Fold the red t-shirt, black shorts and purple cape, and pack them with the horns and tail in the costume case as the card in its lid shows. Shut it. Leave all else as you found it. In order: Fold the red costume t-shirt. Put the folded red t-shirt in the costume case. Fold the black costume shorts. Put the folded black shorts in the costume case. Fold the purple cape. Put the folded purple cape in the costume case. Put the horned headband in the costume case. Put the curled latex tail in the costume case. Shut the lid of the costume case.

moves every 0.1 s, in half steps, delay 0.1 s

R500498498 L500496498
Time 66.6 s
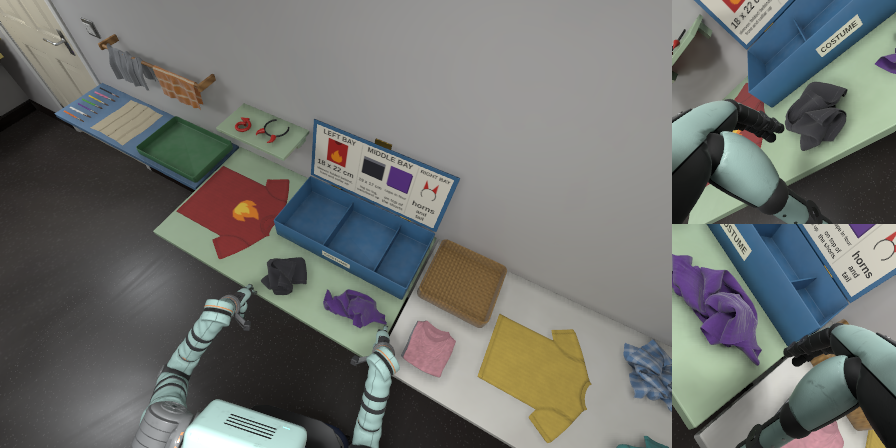C556 R539803333500600500527500596080t513490603i518589604m503590605e523807256 L433787361500600500473500404081t513510603i518411604m503410605e383793308

L500496498 B500501500
B502505499
B504511498
B505517496
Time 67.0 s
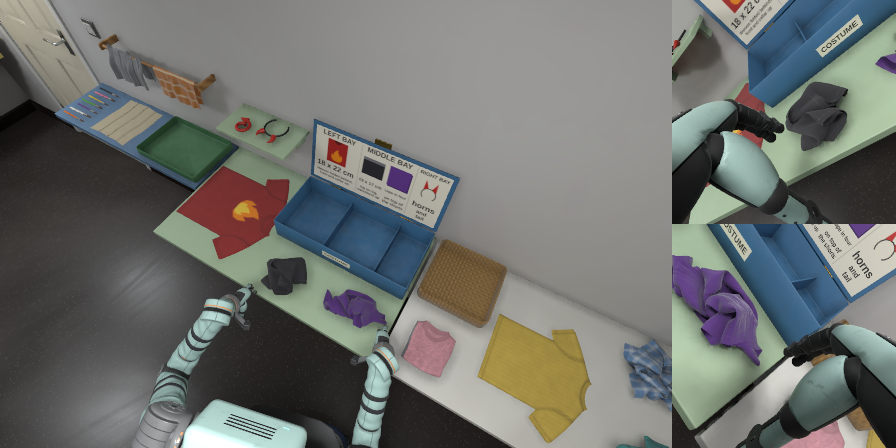C556 R539803333500600500527500596080t513490603i518589604m503590605e522807257 L433786362500600500473500404081t513510603i518411604m503410605e382793309

B507522495
B509527495
B510531494
B511536493
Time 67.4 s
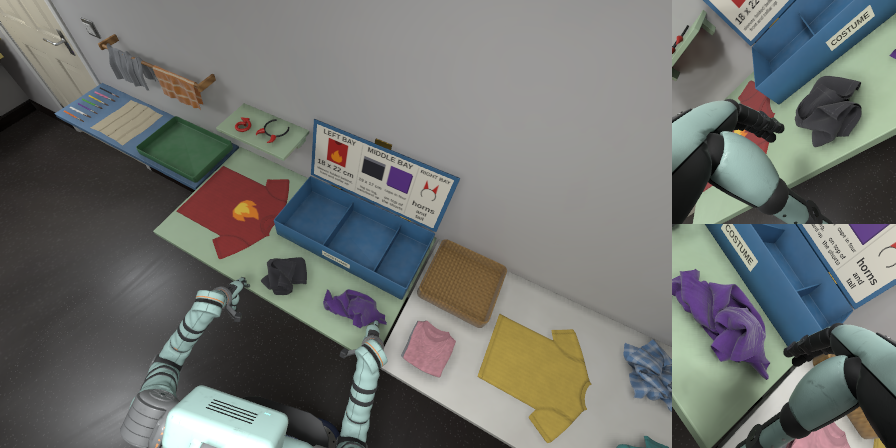C556 R530803339500600500528500596080t513490603i518589604m503590605e514807262 L425787369500600500472500404081t513510603i518411604m503410605e375793315

B513541492
B515545491
B516548490
B517552489
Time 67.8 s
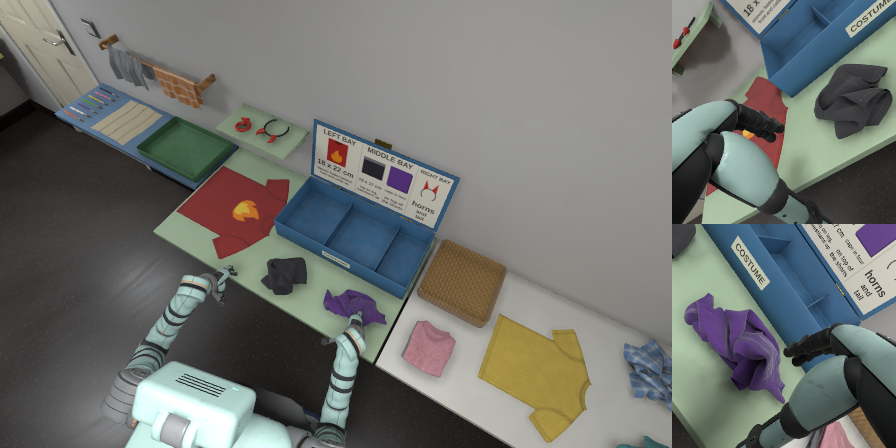C556 R517803347500600500531500595080t513490603i518589604m503590605e499807271 L412786380500600500469500405081t513510603i518411604m503410605e361793328

B518556488
B519559488
B520561488
B521564487
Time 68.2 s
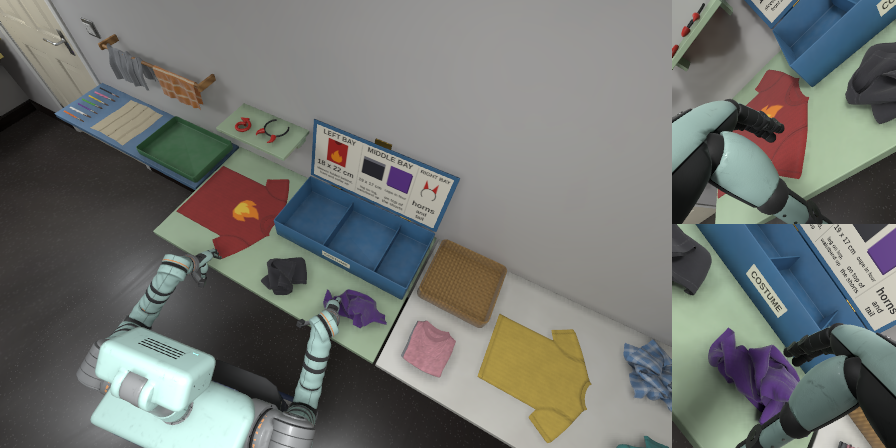C556 R498803360500600500534500594080t513490603i518589604m503590605e479807284 L394787397500600500466500406081t513510603i518411604m503410605e343793346

B522566486
B522567486
B522568487
B522569486
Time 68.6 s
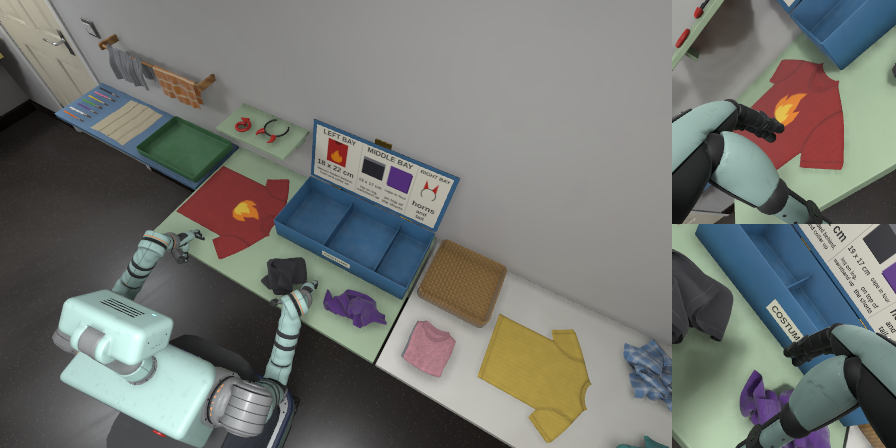C556 R477803377500600500538500592080t513490603i518589604m503590605e455807300 L375787418500600499462500408081t513510603i518411604m503410605e322793368

B523568486
B523568486
B522568486
B522567486
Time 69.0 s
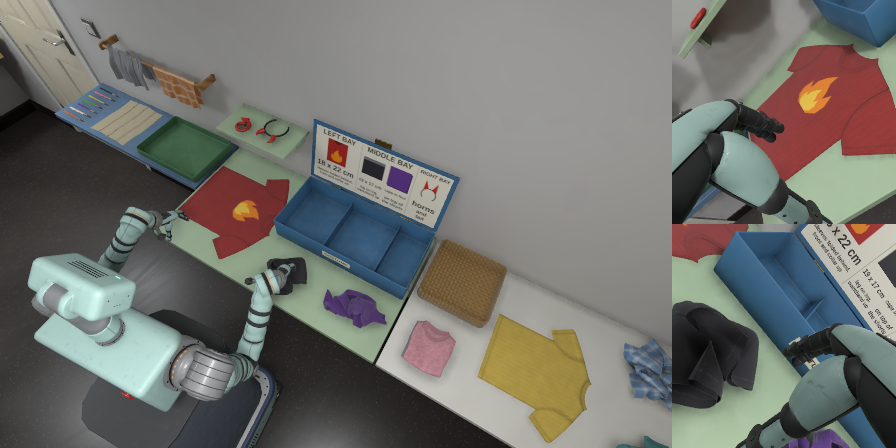C556 R456803394500600500542500591080t513490603i518589604m503590605e431807319 L356787440500600500458500409081t513510603i518411604m503410605e300793392

B521565487
B520563487
B520561488
B519558488
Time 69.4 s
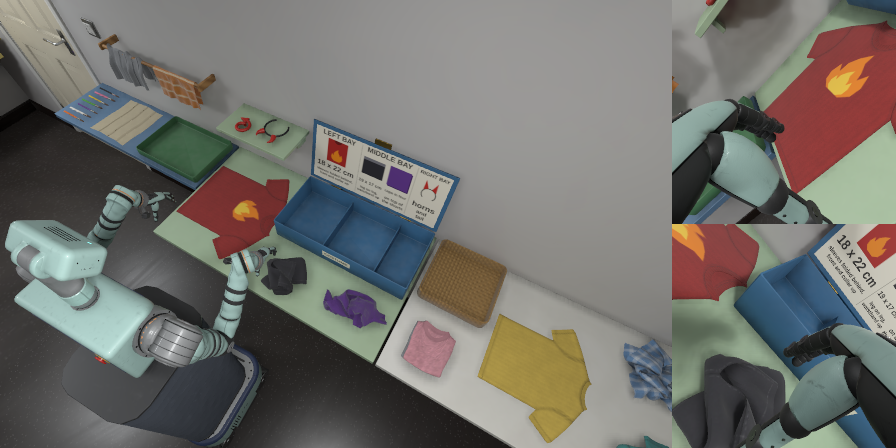C556 R437803411500600500546500589080t513490603i518589604m503590605e408807337 L339787461500600499454500411081t513510603i518411604m503410605e281793416

B518555489
B517552489
B516548490
B514544491
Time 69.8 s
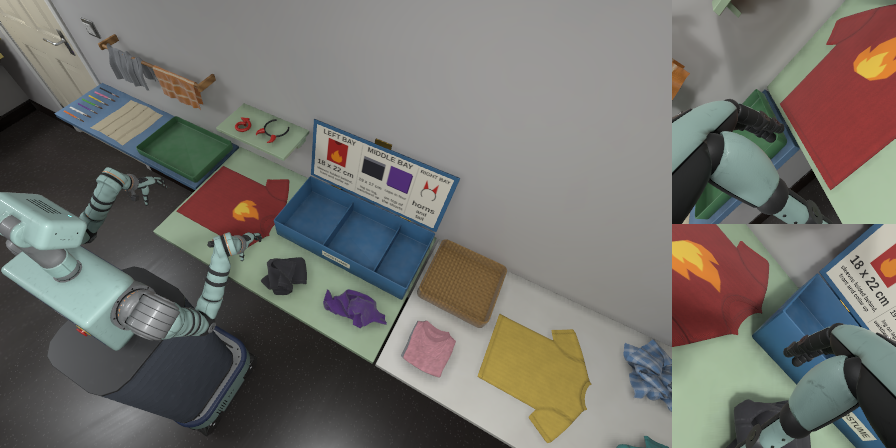C556 R422803426500600500549500587080t513490603i518589604m503590605e390807354 L325787479500600499451500413081t513510603i518411604m503410605e266793437

B513540492
B512535493
B510530494
B508526495
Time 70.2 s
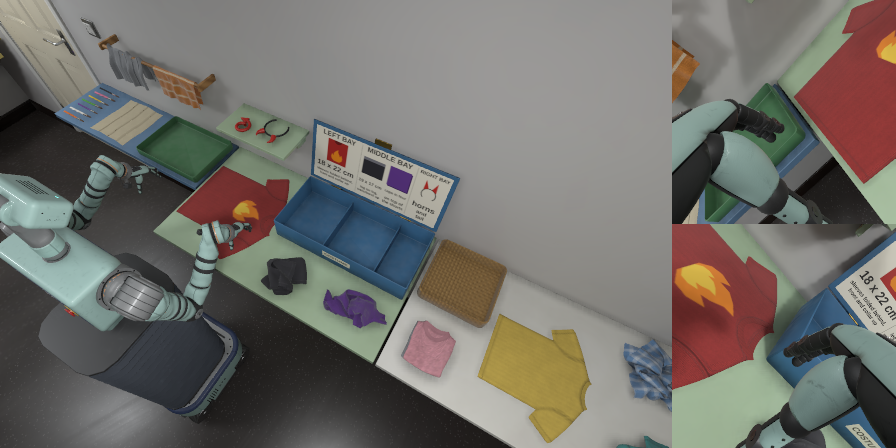C556 R410803438500600500551500586080t513490603i518589604m503590605e375807369 L315787494500600499449500414081t513510603i518411604m503410605e253793456

B506521496
B505515497
B503510498
hold
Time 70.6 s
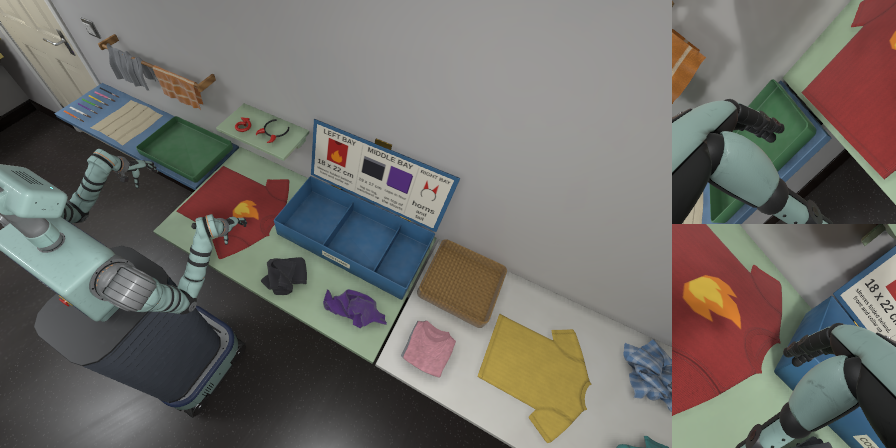C556 R406803443500600500552500585080t513490603i518589604m503590605e370807373 L311787499501600499448500415081t513510603i518411604m503410605e249793461

hold
hold
hold
hold
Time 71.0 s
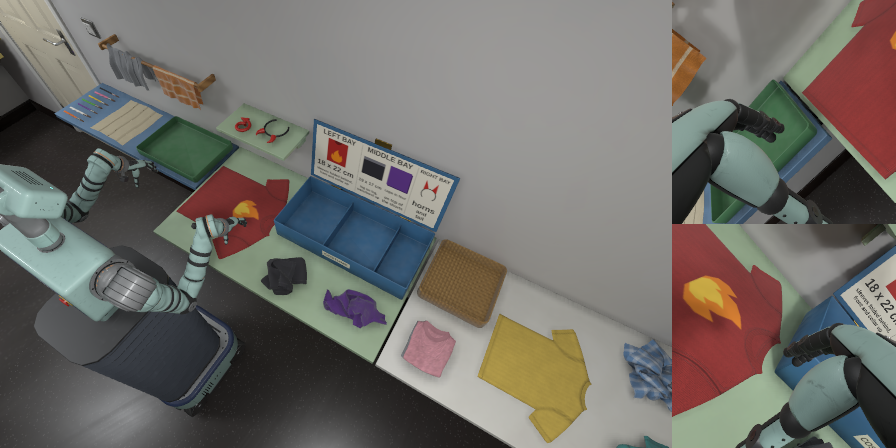C556 R406803442500600500552500585080t513490603i518589604m503590605e369807374 L312786499500600500448500415081t513510603i518411604m503410605e249793462

hold
hold
hold
hold
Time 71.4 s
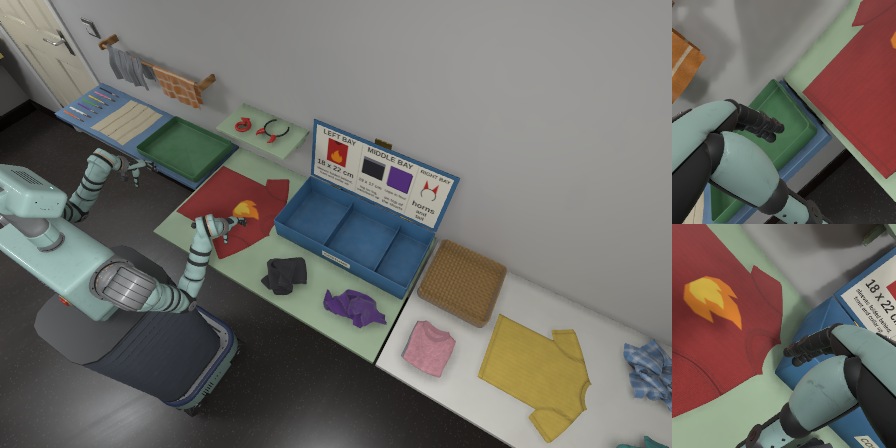C556 R406803443500600500552500585080t513490603i518589604m503590605e369807374 L311787499500600499448500415081t513510603i518411604m503410605e249793462

B502500500
B511499501
B522497503
B526496503
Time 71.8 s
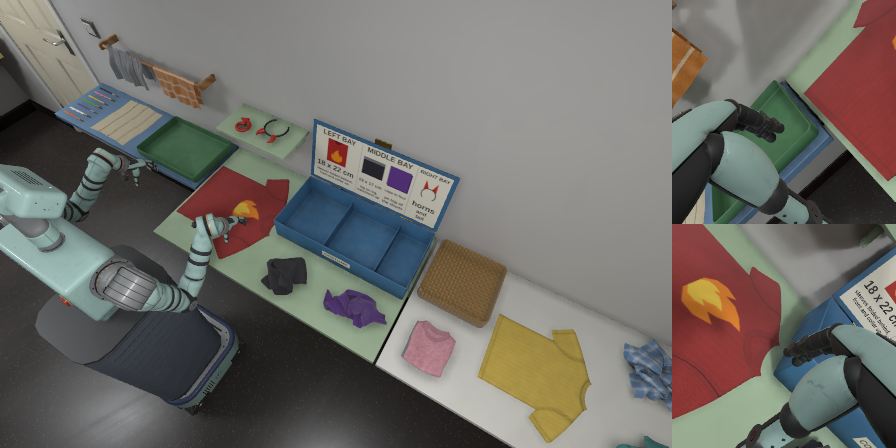C556 R407802444500600501552499586080t513490603i518589604m503590605e371807375 L312786501501600500448500415081t513510603i518411604m503410605e250793464

B519497502
hold
hold
hold
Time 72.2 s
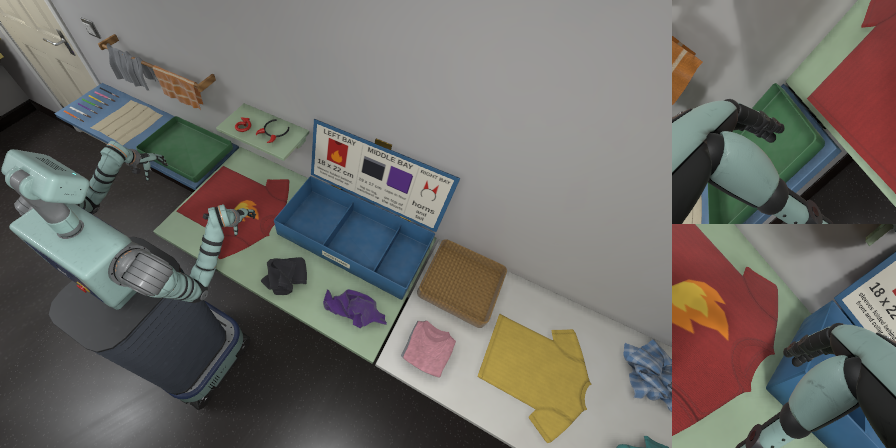C556 R413804452500600499551501586080t513490603i518589604m503590605e375807382 L318787508500600499448499414081t513510603i518411604m503410605e254793469

hold
hold
hold
hold
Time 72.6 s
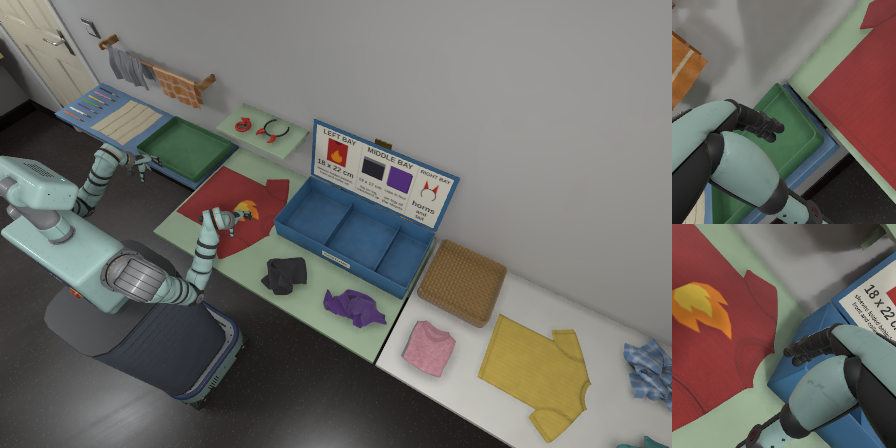C556 R411803450500600500551500586080t513490603i518589604m503590605e376807382 L316786506500600500448500414081t513510603i518411604m503410605e254793469

hold
hold
hold
R500502498e514504495 L500502498e487494511
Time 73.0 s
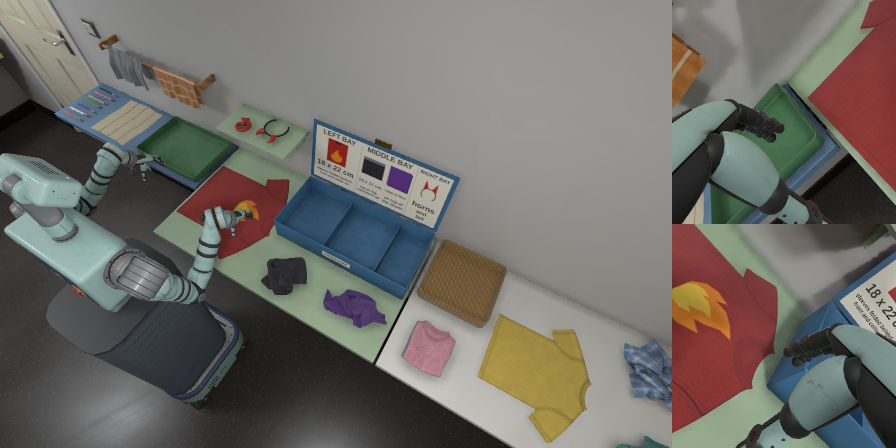C556 R411803451500600500551500586080t513490603i518589604m503590605e376807382 L317787507500600500448500414081t513510603i518411604m503410605e254793469

R502516500e541518483 L502516500e460482529
R502532500e560532476 L502532500e443480544
R502544500e566540473 L502544500e440482546
R500550498e569538469 L500550498e447482540
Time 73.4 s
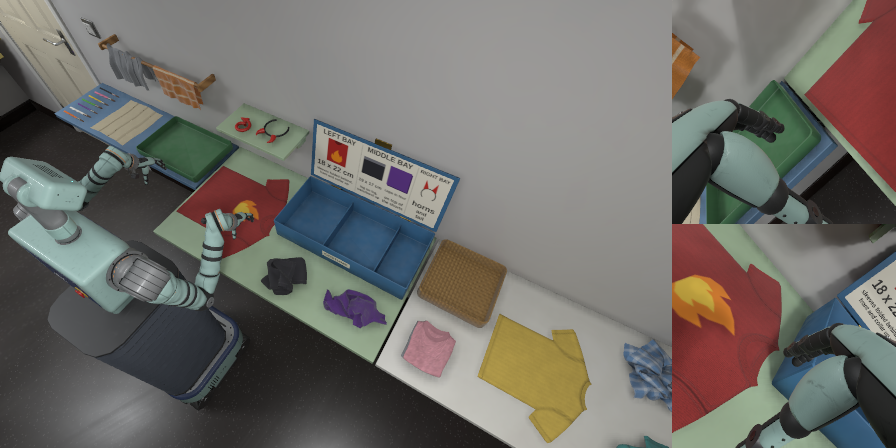C556 R412809451500600500551500586080t513490603i518589604m503590605e383811378 L317793507500600500449500414081t513510603i518411604m503410605e246790474

R500546496500500502500e556536478 L498544498e459486535
R498542496e531538492 L498540496498500500500e470490532
R498536498e512542501 L500536496e476490530
R500532498e504544506 L500532498e478488528
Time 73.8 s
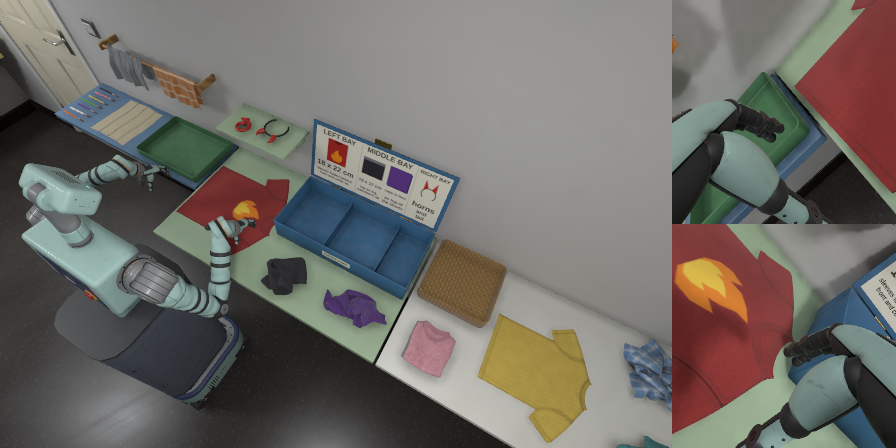C556 R411820451499600499551501586080t513490603i518589604m503590605e395820373 L317804507500600499449499414081t513510603i518411604m503410605e237788482

R500528498e499544510 L500528498e480482529
R500520498e497544518 L498518498500500498500e482472531
R500504498502500498500e497526516 L498502498502500498500e484462523
Re500506506 Le493474510
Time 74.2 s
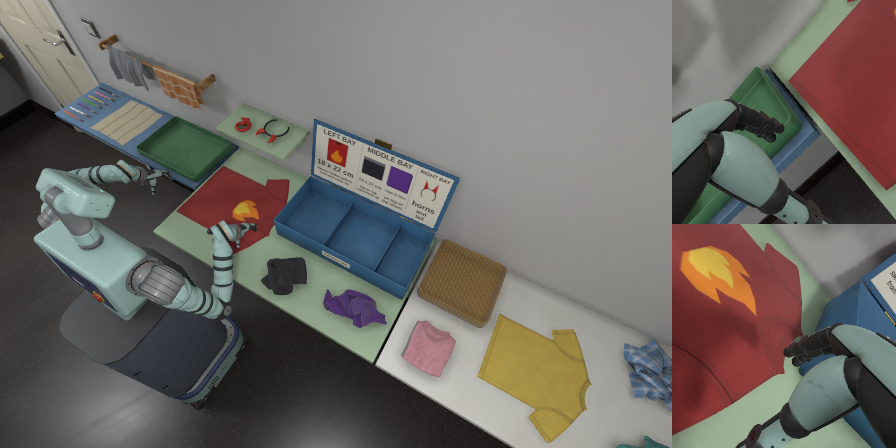C556 R412826451500600499551501586080t513490603i518589604m503590605e395829375 L317810507500600499449499414081t513510603i518411604m503410605e232783489

hold
hold
hold
R509500517 L515502513
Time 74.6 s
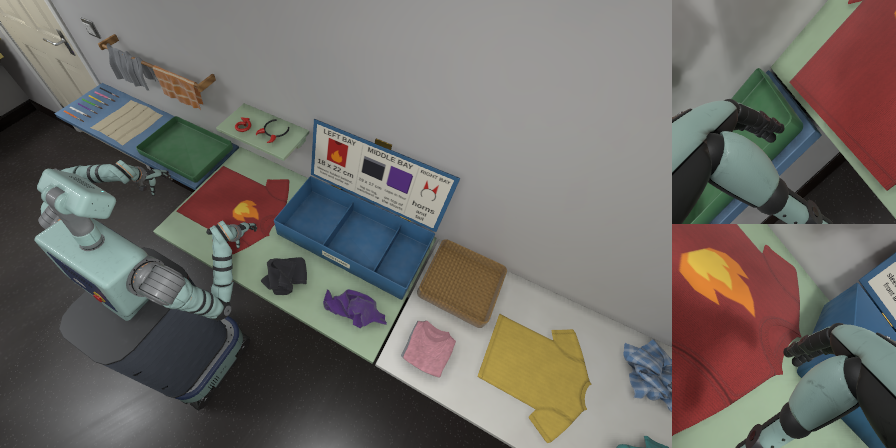C556 R411825451500600500551500586080t513490603i518589604m503590605e394830376 L317809507501600500449500414081t513510603i518411604m503410605e231780490

R517500537t500506501i500496501m500498500 L532504530t500494501i500504501m500502500
R526500556t500502501i500498501 L549510546t500498501i500502501
R533502571t500505501i500496501m500496500 L560516557t500495501i500504501m500504500
R536502575500500500500t500515503i500490502m500492500 L562522561t500485503i500510502m500508500
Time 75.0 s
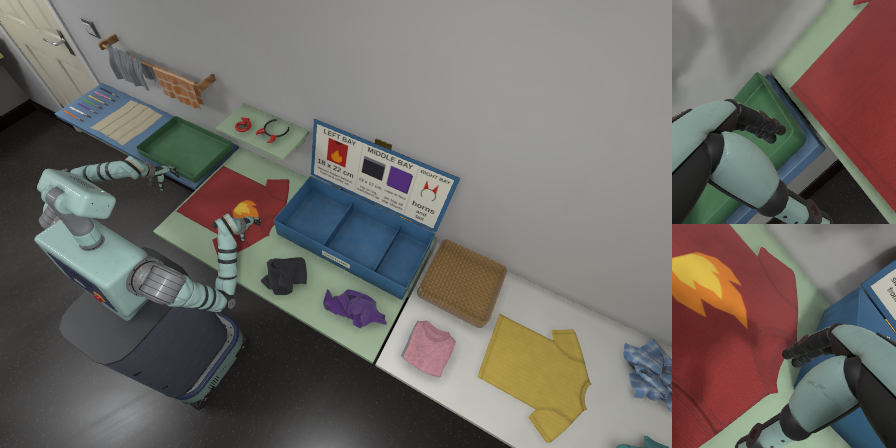C556 R417826463500600500551500586080t513493604i518586605m503587605e400827385 L327812517500600499449499414081t513507604i518414605m503413605e242784494

R535502571t500506500i500495500m500496500 L560526559t500494500i500505500m500504500
R533504569i500497499m500495500 L558530556502502500500i500503499m500505500
R533506567i500500499m500495500 L556532554i500500499m500505500
R535508565t500501499i500497500 L554536554t500499499i500504500m500505500
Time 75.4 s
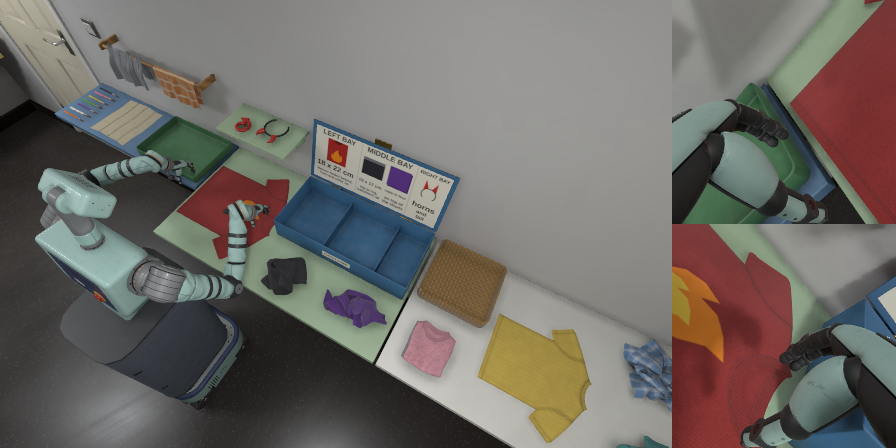C556 R424827477500600499552501586067t513501605i518580605m503581605e405822393 L338818529499600499448499415067t513500605i518420605m504419605e252789496

R536510561t500505500i500495500m500495500 L552538554t500495500i500505500m500505500
R536512559t500506500m500495500 L552540550t500494500i500505500m500505500
R536518557t500506500i500496500m500495500 L551542548t500494500i500504500m500505500
R534530555t500505500i500495500m500495500 L547550548t500495500i500505500m500505500
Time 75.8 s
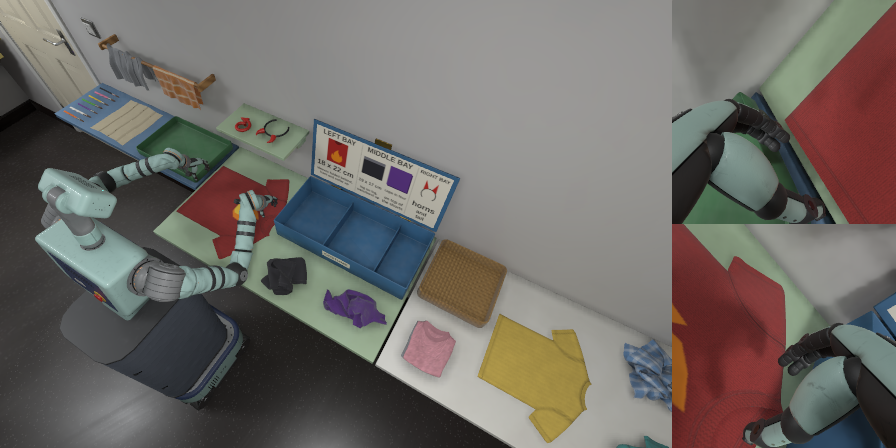C556 R431831492500600499552501586058t513505604i518575605m504575605e410815403 L350827541499600499448499415058t513495604i518425605m504425605e266792497

R532538551t500505500i500495500m500495500 L541556545t500495500i500505500m500505500
R525534540t500504500i500495500m500495500 L532548534t500496500i500505500m500505500
R516526525t500505500m500498500 L522534524t500493500i500504500m500502500
R507512511t501514498i500491499m500495499 L509516511t501484498i500510499m500505499
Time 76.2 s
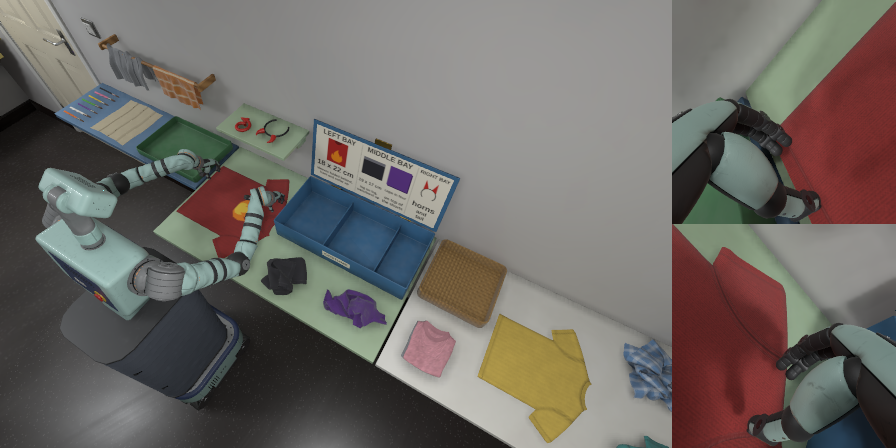C556 R438839502500600499552501586046t513510604i518569605m504569605e412808410 L358838550499600499448499415046t513490604i518431605m504431605e279793496

R502502502t500502500i500498500m500499500 L502502500t500498500i500502500m500501500
Rt500497500i500501500 Lt500504500i500498500
Lt499508501
hold
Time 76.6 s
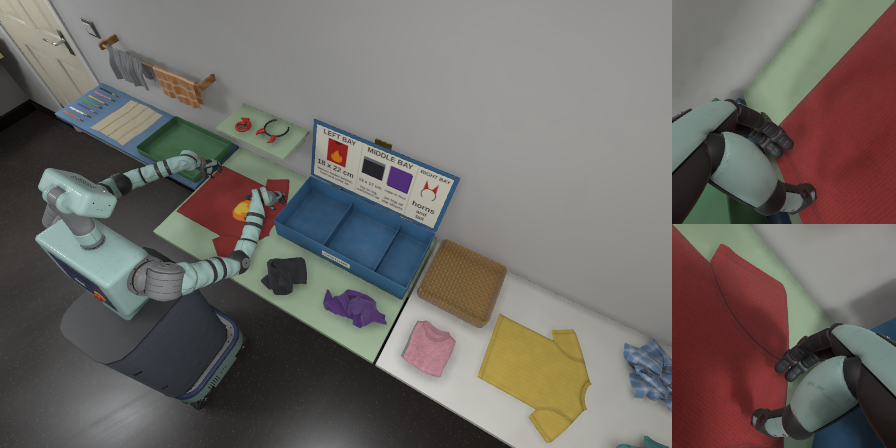C556 R439840503500600500552500586042t513513604i518567605m504568605e412807411 L359840551500600500448500415042t513487604i518433605m504432605e281794496

hold
R498496496
R498494496 L498494496
hold
hold
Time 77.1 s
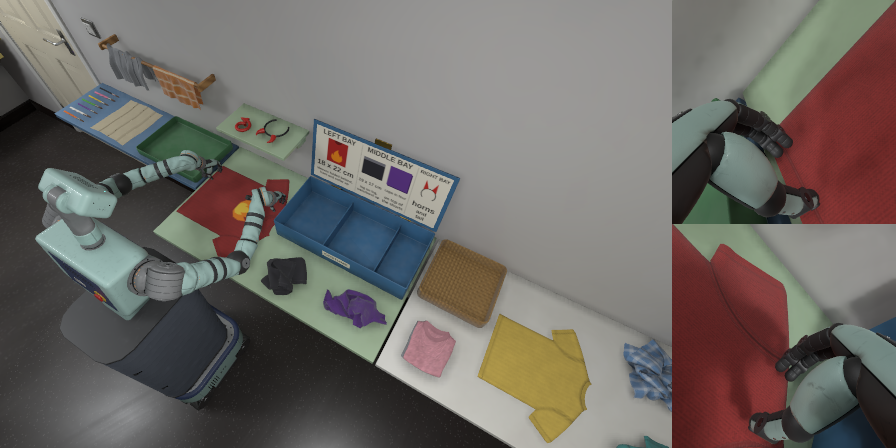C556 R439840503500600500552500586044t513511604i518568605m504568605e412807411 L359840551500600500448500415044t513489605i518433605m504432605e281794496

hold
R498500498 L500500498
R498506498 L500504498
R498508498 L498508498
R498510498 L498510498
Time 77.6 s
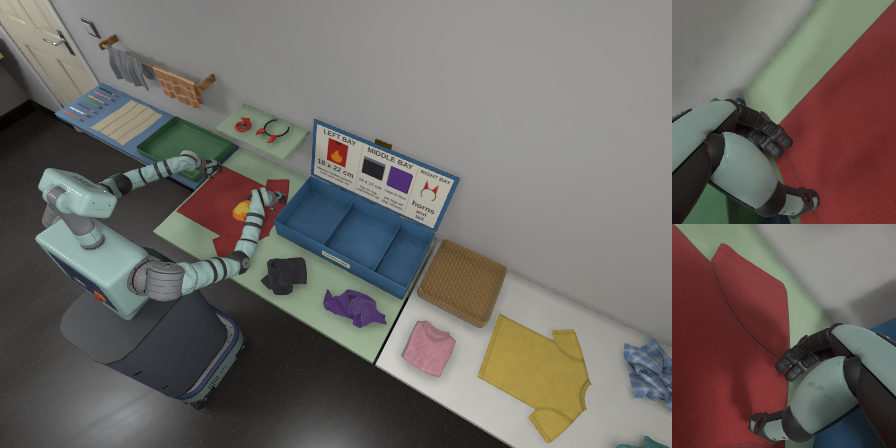C556 R438841503500600500552500586044t513511604i518568605m504568605e412807411 L359840551500600500448500415044t513489605i518433605m504432605e281794496

R498510498 L500510498
R500510498 L500508498
R500508498 L498504496
L498502496
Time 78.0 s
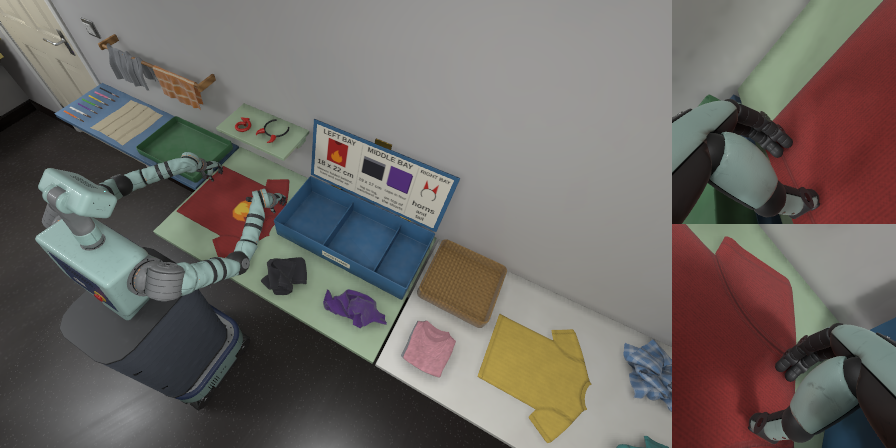C556 R438843503500600500552500586043t513511604i518567605m504567605e412807411 L359843551500600500448500415044t513489605i518433605m504432605e282795495

hold
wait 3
Rt500503500i500499500m500499500 Lt500497500i500501500
Rt500510500i500494500m500497500 Lt501492499i500504500m500502500
Rt501517498i500489499m500495499 Lt501487498i500508499m500504499
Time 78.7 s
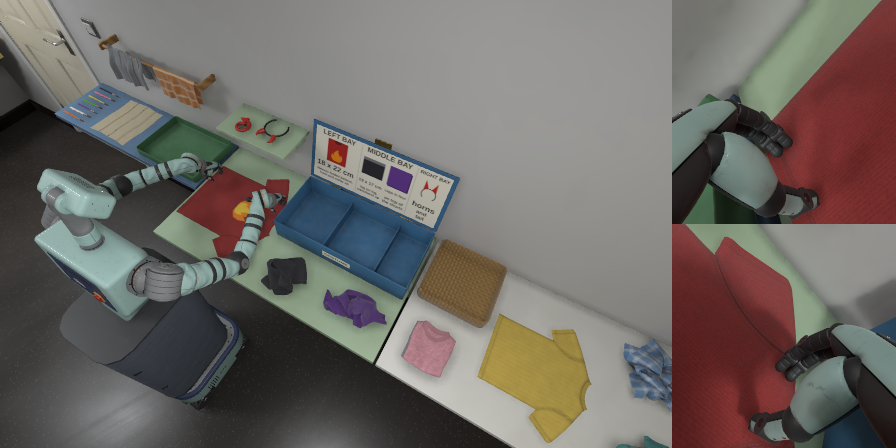C556 R438843503500600500552500586043t513512604i518567605m504567605e412807411 L359843551500600500448500415043t512488605i518433605m504432605e282795495

R500504496t501518497i500488498m500494499 L500502500t501486498i500509499m500505499
Rt501517496i500488498m500492499 Lt501483496i500512498m500507499
Rt500507498i500494499 Lt501490498i500508499
Rt500500501 Lt500493498i500506499m500505500
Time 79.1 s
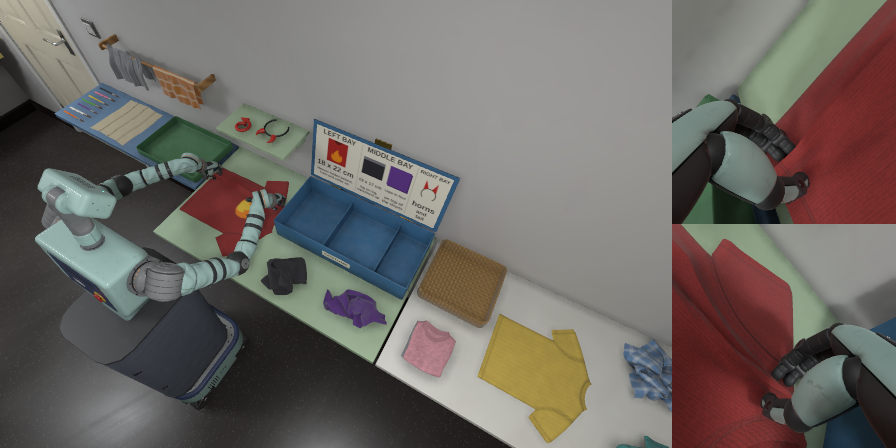C556 R438844503500600500552500586012t514532601i518554603m504558603e412807411 L359844551500600500448500415015t514470601i518444604m504440604e282795495

R498502496t500496502i500500501m500499501 L498500498t500500501i500502500
R498504496t500495502i500501501 L498502498t499503502i500500501
Lt499505502i500499501m500500501
Rt499496501i500501501m500499501 Lm500501501
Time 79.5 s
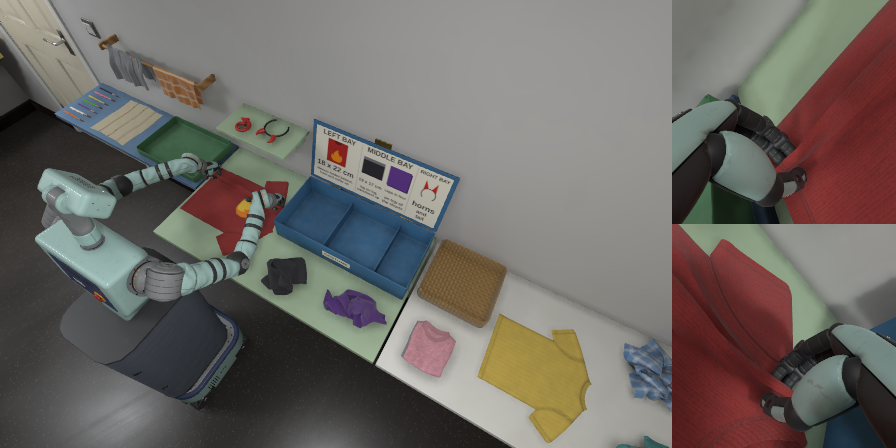C556 R438843503500600500552500586014t514529603i518554604m504557604e412807411 L359843551500600500448500415014t514470603i518446604m504442604e282795495

Rt499496501i500501501 Li500499501
Rm500500501 Lt500503501
R500506498t500496501i500503501m500501501 L498504498t500504501i500498501m500499501
Rt500494501i500504500m500502500 Lt500506501i500496500
Rt500494501i500505501m500503501 Lt500507501i500496501m500498501
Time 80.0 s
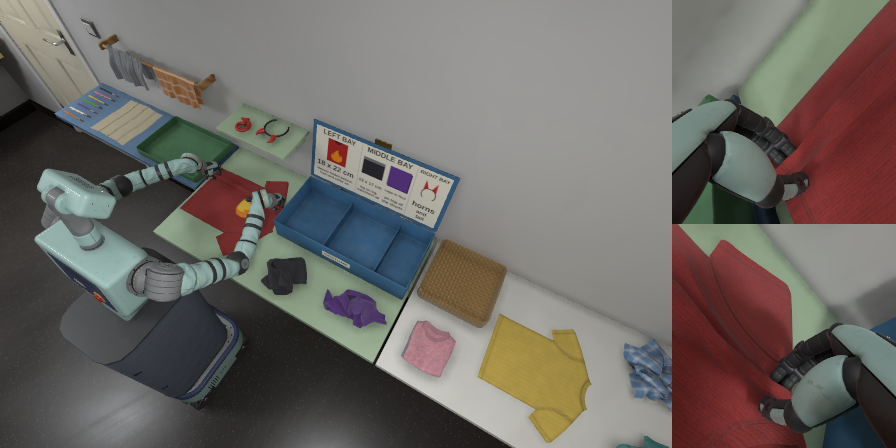C556 R438843503500600500552499586017t513526603i517554605m504556605e412807411 L359843551500600500448501415018t513474604i517445605m504443605e282795495

Rt500494501i500505501 Li500496501
R500504498t500494501i500505501m500503501 Lt499506501i500496501
Rt500499501i500502501m500501501 Lt499501500i500499500m500501500
R500506498t500505500i500498500m500499500 Lt500498500i500501500
Rt501511498i500494499m500497499 Lt500493499i500504499m500502499
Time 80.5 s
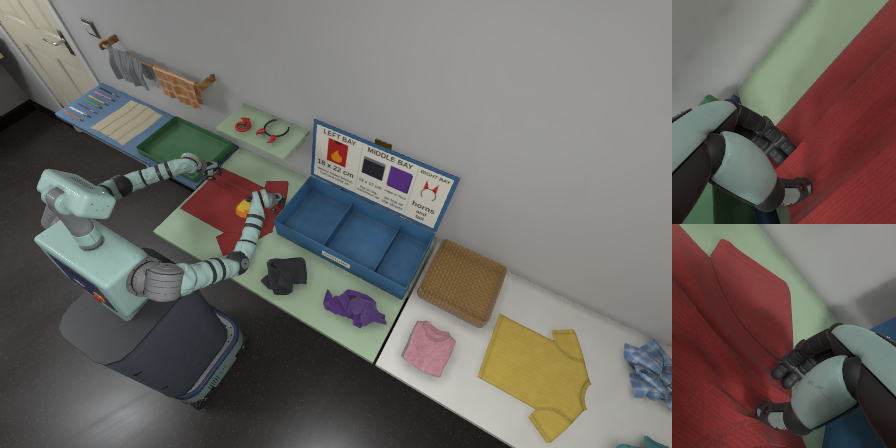C556 R438843503500600500552500586023t513521604i517557605m504558605e412807411 L359843551500600500448500415024t513479604i517443605m504442605e282795495

R500506498t501514497i500492498m500495499 Lt501489497i500507498m500503499
Rt501516494i500490497m500494498 L498504500t501483495i500511497m500505499
Rt501512496i500492498m500495499 Lt502480492i500513496m500507498
Rt501513495i500490497m500494499 Lt502480491i499514495m500507498
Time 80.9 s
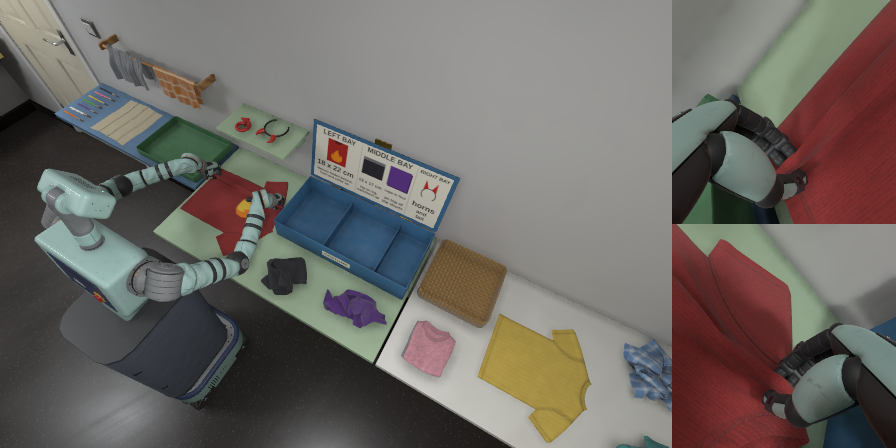C556 R438844503500600500552500586005t514534602i517550603m504553604e412807411 L359844551500600500448500415009t514469602i517449603m504446604e282795495

Rt501512495 L498502498t502483492i499513495m500506498
Rt502518491i499486495m500493498 Lt503483492i499515494m500506498
Lt503482491
Rt502521489i499484493m500493497 Lt503481490i500517493m500506498
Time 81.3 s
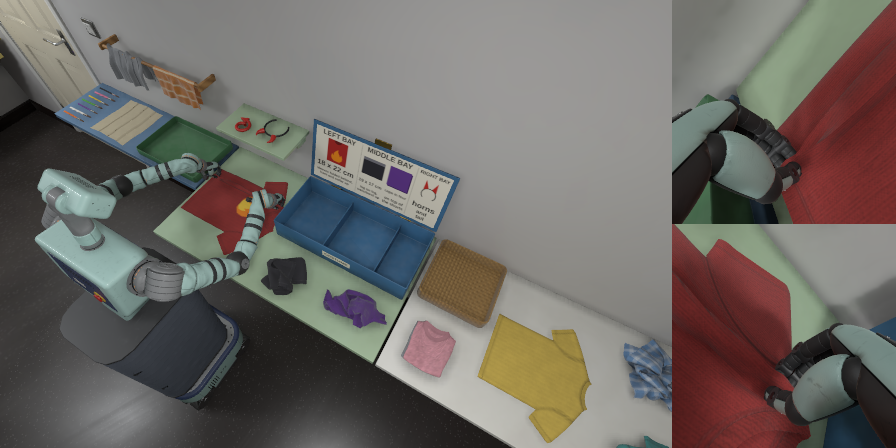C556 R438844503500600500552500586001t514535602i517549604m503549603e412807411 L360844551500600500448500415000t513464601i516451604m504451603e282795495

R500506498t503522489i500483493m500493497
Rt503523488m501492497 L498504500t504480490i502518493m500506498
Rm501492497 Lm501506498
R498504498t501525487i492487494m501491497 Lt505479490
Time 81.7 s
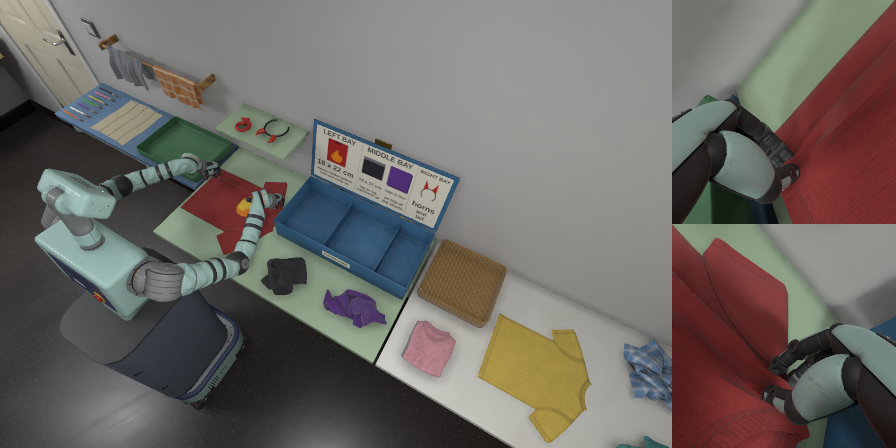C556 R439844503500600500552500586000t515535602i524546603m503549604e412807411 L360844551500600500448500415000t511464601i513451604m503452603e282795495

Lt505478489i503519492m501507497
Ri494485493
Ri500482492m500491496
L498506498t503478488m500508497
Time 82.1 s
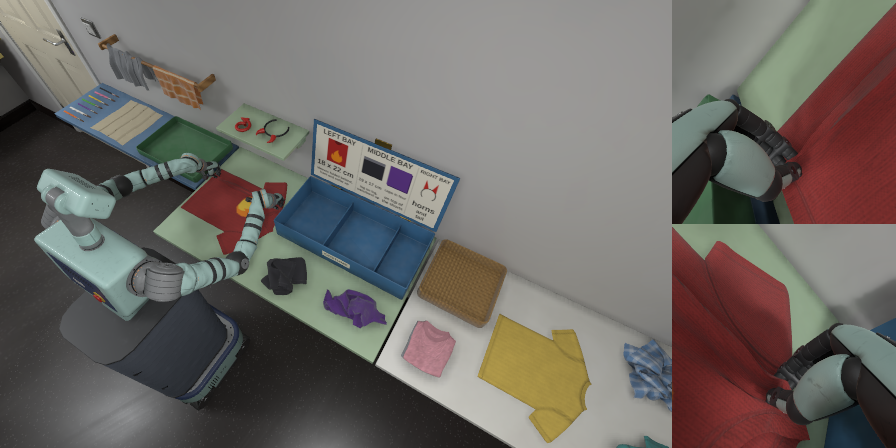C556 R438843503500600500552500586000t512535602i517547604m504548604e411807411 L359843551500600500448501415000t513464602i517451605m504452603e282795495

Rt503526487i495485493 Li498519491
Rt504526486i496484492
L498506498498500502500t503477488i498520491
Ri497483492m500490496
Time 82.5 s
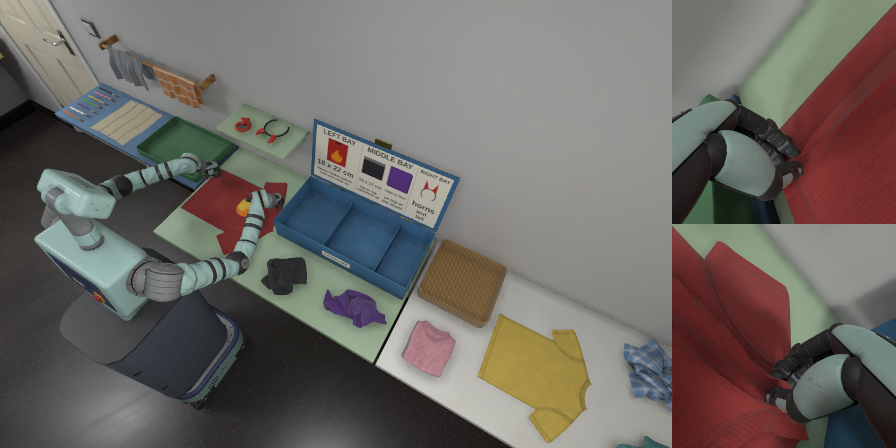C556 R438843503500600500552500586000t513535603i521546604m504548604e412807411 L359843551500600500448500415000t514463602i519452605m504454604e282795495

hold
Li499521490m500508496
Lt504476487
Ri497483491
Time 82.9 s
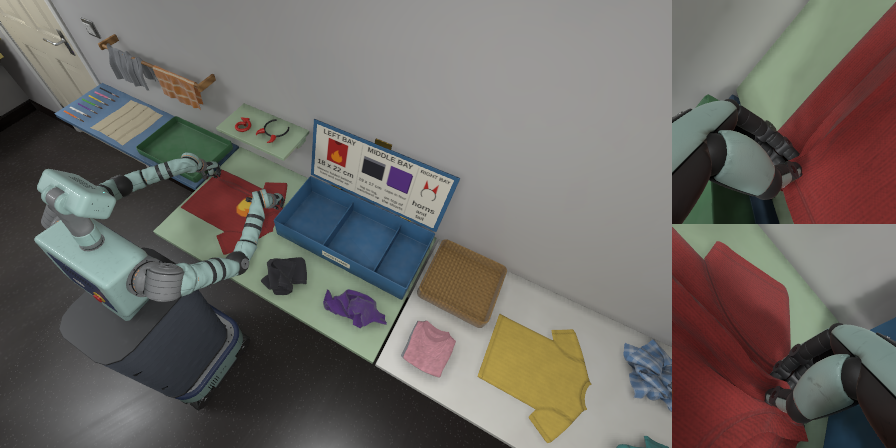C556 R438843503500600500552500586000t512535603i519546604m504548605e411807411 L359843551500600500448500415000t513463602i518451605m503454604e282795495

hold
R500502496 L498502498
R500490496 L498490498
R498472494500500500500 L496472496502500500500
R497450492502500498500t504527485 L494450494504500498500
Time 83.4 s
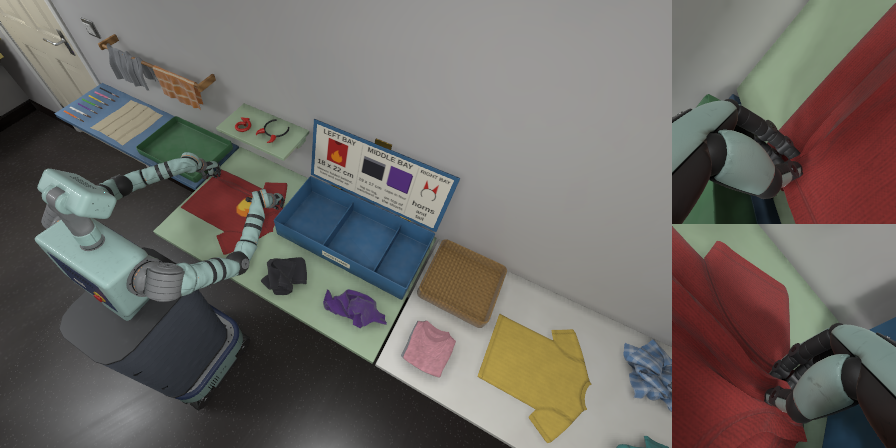C556 R438843503500600500552500586000t513535603i520546604m504548605e412807411 L359843551500600499448499415000t513463602i518451605m502454603e282795495

R495436490504500496500 L493438491504498498500
R495434490504500496500 L493434489504498498500
R495436490506502498500 L495436490504500496500
R497438492506500496500 L495436492506500496500
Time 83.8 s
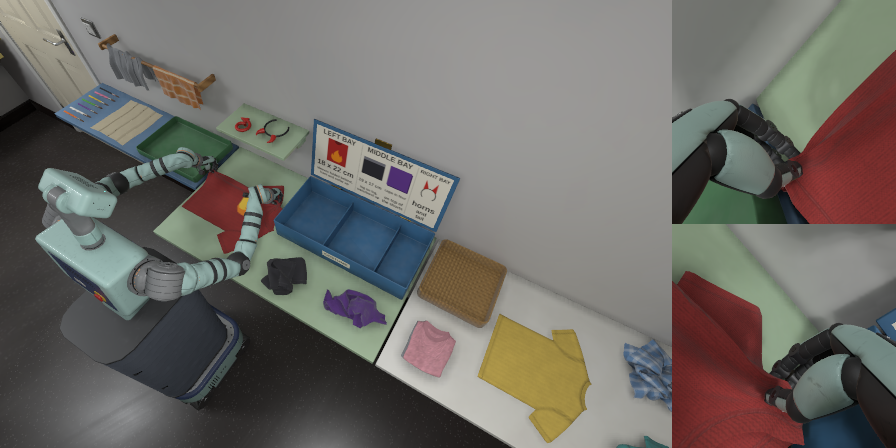C556 R438831502502600503552497586000t513535603i520546604m504548605e412808410 L358831550501600503449503414000t513463602i518451605m502454603e278793497

R497438492506500494500 L494438494506500496500
R495436492506500494500 L495438492508500495500
R495438490508500495500m500490495 L495436490508500495500
R495438490510500495500 L495436490508500495500
